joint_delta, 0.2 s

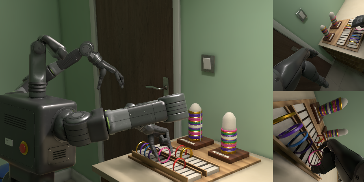R joints 109 41 -112 121 -127 103 -98, 463 -256 74, -12 -52 -85, 97 -22 0, 42, tips 15 7 125, 15 84 125, 6 43 67, -10 40 60, -21 40 54. L joints 106 39 -66 84 92 -83 4, 566 155 294, 0 -1 -100, -73 68 0, 96, tips 15 12 123, 21 -106 124, 4 -106 125, -13 -107 122, -28 -104 102. Torso joints 214. Base. Camera -743 -1186 691, 73 65 -22, 66 -75 -3

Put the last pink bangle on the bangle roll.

R542551548517544484485485t501512500i501488500m500500499r500501498l500500499 L500500500501500500501500 B500500500
